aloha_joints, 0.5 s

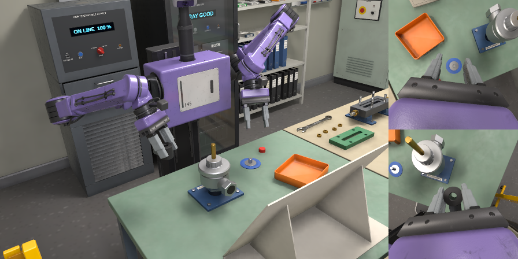R joints 88 92 114 128 70 95 -18, 442 -319 172, 42 21 -88, 46 -89 0, 40. L joints 145 28 55 122 89 53 42, 464 18 161, 46 -26 -85, -50 -87 0, 52. Torso joints 675. Camera 1247 -691 666, -78 45 -44, 53 85 -7
[2.537, 0.486, 0.961, 2.122, 1.557, 0.918, 0.737, 0.55, 1.533, 1.607, 1.992, 2.234, 1.223, 1.664, -0.321, 0.42, 0.675]

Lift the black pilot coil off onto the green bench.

[2.536, 0.486, 0.958, 2.125, 1.551, 0.914, 0.744, 0.55, 1.364, 1.720, 1.866, 2.403, 0.958, 1.438, 0.238, 0.31, 0.676]
